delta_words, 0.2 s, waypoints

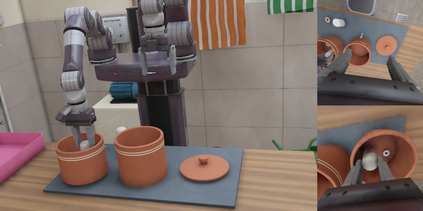R -315 511 1105, 0 100 1, -97 0 26, 40. L -33 304 1183, 0 100 -1, 96 0 -29, 94. Base. Camera 663, -4 34 94, 99 11 0

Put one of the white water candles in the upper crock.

R right 1 down 5 away 1 tipaway 0 close 10 L right 0 tipaway 0 B500500500
